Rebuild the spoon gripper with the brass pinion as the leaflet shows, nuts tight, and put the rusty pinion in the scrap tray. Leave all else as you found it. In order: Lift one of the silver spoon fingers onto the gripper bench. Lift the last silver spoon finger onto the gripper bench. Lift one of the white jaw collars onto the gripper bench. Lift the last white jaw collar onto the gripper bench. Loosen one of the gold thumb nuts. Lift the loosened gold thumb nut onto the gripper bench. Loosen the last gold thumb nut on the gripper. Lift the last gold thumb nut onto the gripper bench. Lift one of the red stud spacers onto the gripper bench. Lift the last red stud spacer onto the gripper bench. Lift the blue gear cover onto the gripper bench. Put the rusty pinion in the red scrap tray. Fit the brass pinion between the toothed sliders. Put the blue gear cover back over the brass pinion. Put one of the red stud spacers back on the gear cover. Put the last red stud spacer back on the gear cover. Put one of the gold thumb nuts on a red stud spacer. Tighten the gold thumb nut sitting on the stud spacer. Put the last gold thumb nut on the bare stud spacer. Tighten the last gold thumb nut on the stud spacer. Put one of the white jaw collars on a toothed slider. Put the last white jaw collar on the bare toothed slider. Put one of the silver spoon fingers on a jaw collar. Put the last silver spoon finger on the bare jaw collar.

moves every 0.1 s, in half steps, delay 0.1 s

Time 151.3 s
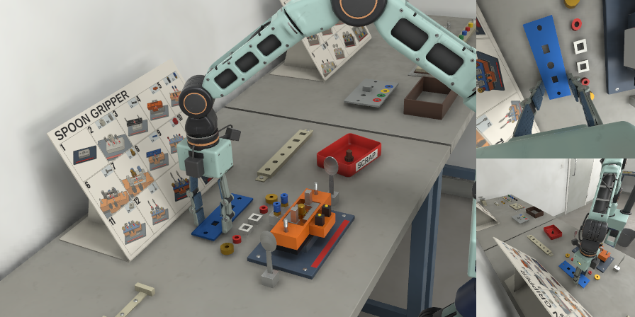C529 R474695545500600500587500451055e550582535

R515410490
R533406481
R553416470
R572438459
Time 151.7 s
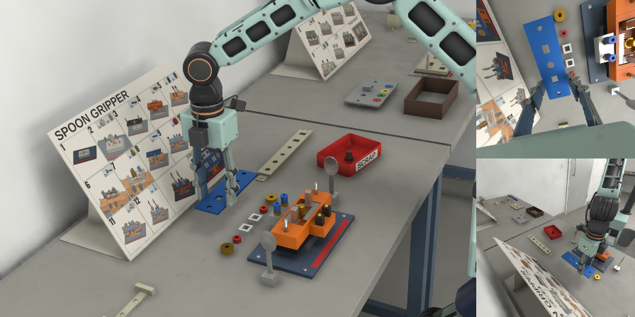C529 R481676541499600500587501451055e561570532

R586460453
R590482449
R593494447500498497500
R592502448
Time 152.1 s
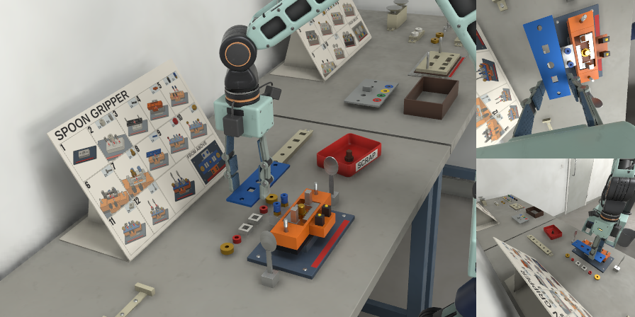C529 R501671530499600500588501452055e578558525

R583504453
R566510464
R541514477
R518512490
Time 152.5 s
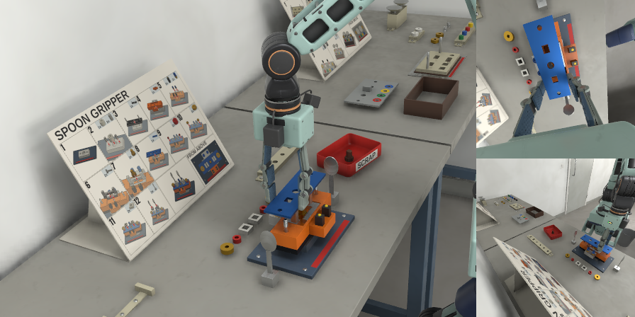C529 R515673522500600500588501452055e587553521

hold
R500498500
hold
hold
hold
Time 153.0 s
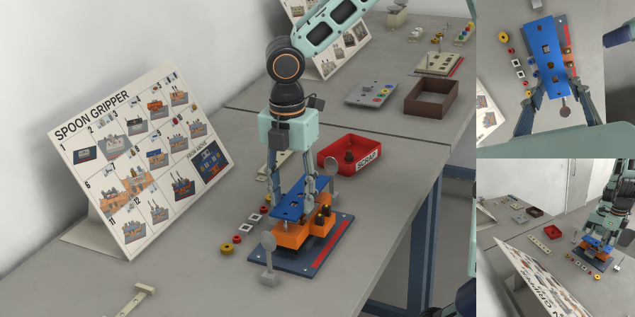C529 R515673522500600500588500452055e587553521

hold
R500500500
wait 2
R500500500
R500504500
R500506500
R500508500
R500510500
